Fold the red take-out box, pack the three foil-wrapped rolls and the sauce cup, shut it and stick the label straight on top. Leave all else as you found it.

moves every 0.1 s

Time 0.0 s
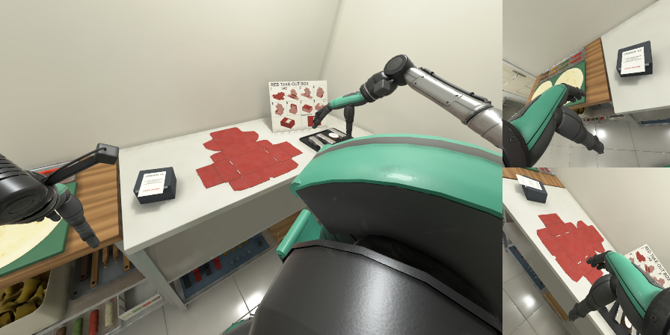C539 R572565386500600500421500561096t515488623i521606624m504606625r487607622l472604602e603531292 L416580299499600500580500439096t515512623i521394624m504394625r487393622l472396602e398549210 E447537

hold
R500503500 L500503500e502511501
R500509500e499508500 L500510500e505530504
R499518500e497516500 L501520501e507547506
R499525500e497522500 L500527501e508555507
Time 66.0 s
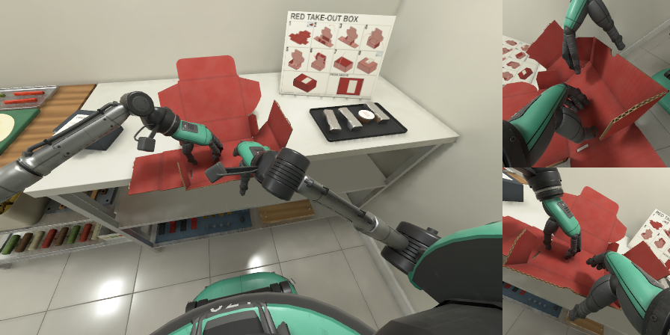C553 R494593319476596513484482597096t515488623i521604625m504606626r488607622l472605602e584590269 L465602335499600501403499477046t515484625i521422625m504422625r488422622l473420609e395558264 E489546

Lt501497499
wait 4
Lt502497500
hold
Li500501500
hold
Lt502497501
R500501502
R500503508500498500500
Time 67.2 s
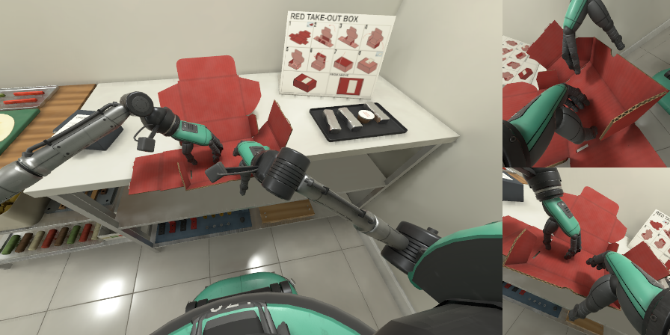C553 R494593320476596513483482597096t515488623i521604625m504606626r488607622l472605602e584590269 L465602335499600501403500477046t515484624i521423625m504422625r488422622l473420609e395558264 E489546

R499503515499496500500
R498500518498496499500
R497496517497497499500 Li500499500
R496493516495497498500
R496493516492498498500
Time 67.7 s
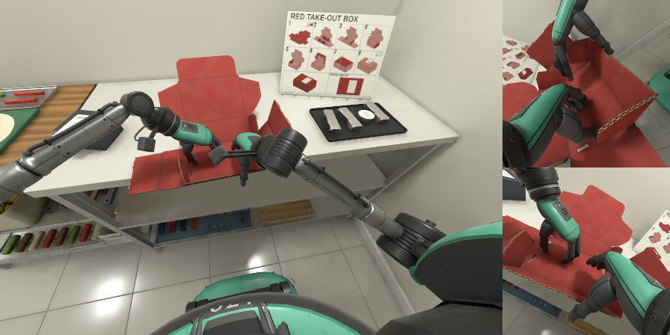C553 R493593327477597507477487597096t515487623i521604625m504606626r488607622l472605602e581588274 L465602335499600501403499477046t515484625i521423625m504422625r488422622l473420609e395558264 E489546

R495496517487497497500 Lt502497500
R494499516484497496500
R494502513483496495500
R496505509482496495500t500501500
R498509506482496496500 Lt502497499
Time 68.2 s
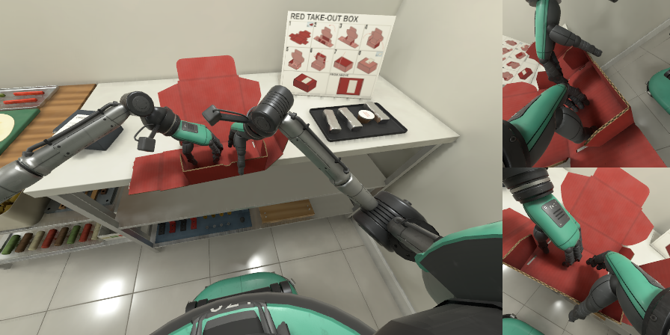C553 R490593332484597480472515595096t515487623i521604625m504606626r488607622l472605602e571585285 L465602335499600501403499477046t515484625i521422625m504422625r488422622l473420609e395558264 E489546

R500511504482496496500
R503512501484497496500
R504511499487497496500 L500504499
R504508500t499503501 L500496498
Rt499504501 L499485497i500501500
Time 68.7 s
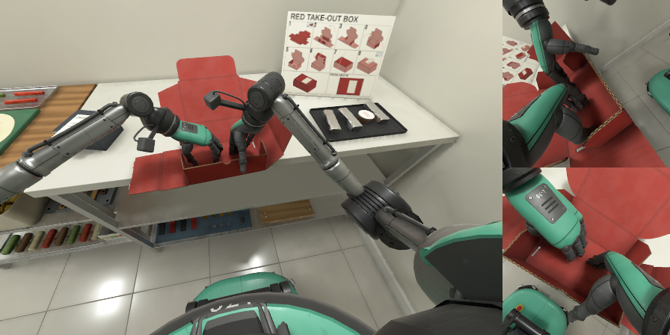C553 R491595332492590458468538587096t516486622i521604625m505607625r489607622l472605602e566582289 L465602334500600500403500478045t516482624i521422625m504422625r488422622l473420609e395558264 E489546

Rr499500500 L499471498t500500501
Rt498505501m498500500 L498462499t499502501
Rr498500499 L497458500499498500500
L495459502497495499500t499504500i500498500m500498500r500498500l500498500
Rt498503500 L493465503494489498500t499509500i500492500m500492500r500492500l500492500
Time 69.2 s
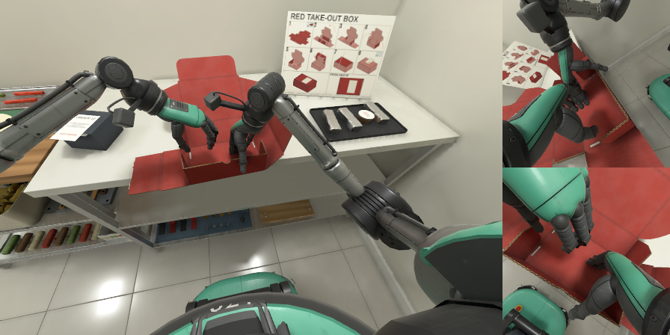C553 R491596332492590458468537587096t516490623i521604625m505607625r488607621l472605602e566582289 L463584334500600499403500474046t516483625i521423625m504422625r488422622l472420609e393552265 E489546

Rm497499501r498500500 L490473505492483498500t499514500i500487500m500487500r500487500l501491500e494486500
L487479507490477497500t499517500i500483500m500484500r500483500l501489498
R502506499497501499500 L485483509488473497500t500518500i500483500m500483500r500485499l500488496
Rr499501501 L485485510487471497500t500516498i500484499m500484500r500487499l500489495
L486486510487471496500r500491500
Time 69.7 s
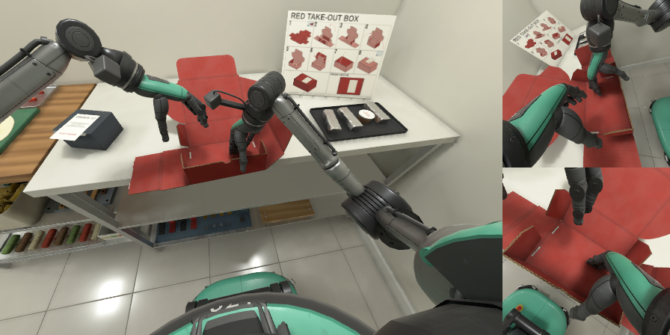C553 R491595332491590458468538587096t515491623i521604625m505607625r487607621l472605602e566582289 L457572336509598484421497438094t515507624i521398625m504399626r488401622l473403606e390546264 E489546

R502507499m497499501 L486488511487471495500r500493500l499493496
Rr499501500 L487491512488472495500r500496500l499494497
L489498512488472493500t500501500
Rr499501500 L491506513489472491500
Rm498500501 L492512514490472489500e494504491
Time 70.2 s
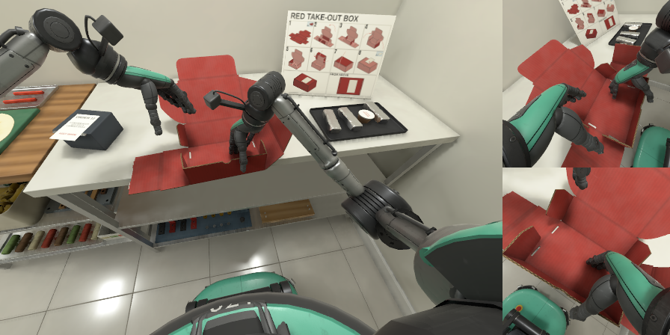C553 R491595332491590458468537587096t515491623i521604625m504606625r487606622l472605602e566582289 L452569341531591473460487409096t515512623i521396625m504394625r487394622l472396602e388545262 E489546

Rt500501501 L493514514490472488500
L493515514491473488500
L493515513491475489500
Rr499501499 L495511511493480491500
L497508508495485493500
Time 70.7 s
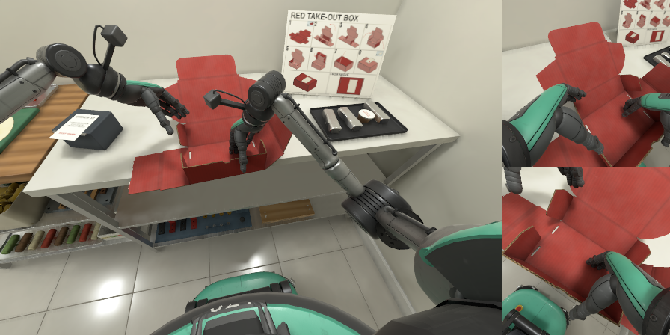C553 R491595332491590458468537587096t515490623i521604625m504606626r487607622l472605602e566582289 L449575348558579480499476403096t515512623i521396625m504394625r487393622l472396602e386548258 E489546

Rm498501500 L499504505497492497500
Rt500502500r500501500 L500502502499497499500
Rr501500500
hold
Rt500501500
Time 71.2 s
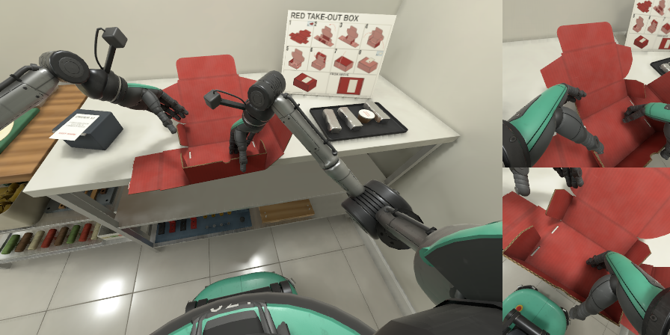C553 R492595332491590458468537587096t516491623i521604625m504606625r487607621l472605602e566582289 L449576349562577483506474404096t515512623i521396625m504394625r487393622l472396602e386548257 E489546

Rt500501500
Rr501500501 L500501502
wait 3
Rm498502500r500499500
Lt500502499i500495498m500499499
Lt500509496i500487494m500493496r500496498l500499499
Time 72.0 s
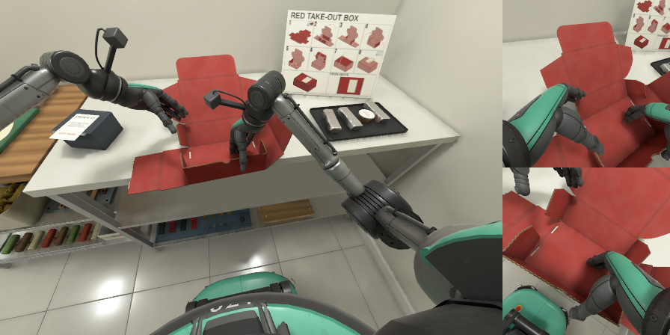C553 R492595332492591458469537587096t516491623i521604625m504606625r488607622l472605602e566582289 L449577349562577483506474404096t515514622i521395624m504394625r487393622l472396602e386549258 E489546

Rm498502500 Lt500517491i500480489m500484491r500490495l499493495
Lt502520486i500479486m500483488r500481488l499489492
Lt500516487i500483486m500483487r500481486l497481484
Rm498503500 Lt501509491m500489491l498486487
Lt498503496r500493493
